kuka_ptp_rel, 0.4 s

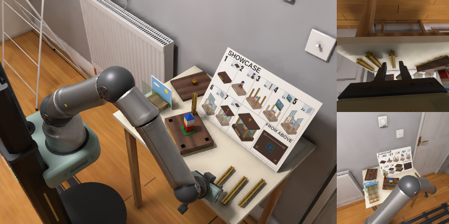R joints 72 44 -7 98 66 56 -131, 316 -513 837, 70 7 -71, -10 99 0, 34. Torso joints 452. Camera -221 -863 1850, 46 51 -72, 74 -67 1

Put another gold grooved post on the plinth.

PTP_REL {A1 0.48, A2 1.98, A3 0.61, A4 -0.18, A5 0.98, A6 -0.73, A7 -1.93}
